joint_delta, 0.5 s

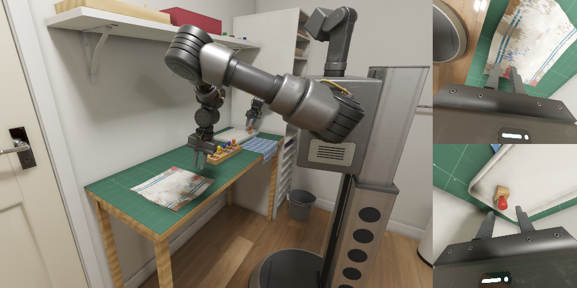R joints 104 83 -113 86 -63 -17 135, 466 -718 858, 32 -31 -90, 69 72 0, 45. L joints 116 14 -124 117 -57 -1 98, 497 130 891, 20 0 -98, 98 0 20, 22. Torso joints 663. Base. Camera 158 826 1263, 33 -88 -34, -94 -35 0

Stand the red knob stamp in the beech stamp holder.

R458495487490554508494500 B500500500
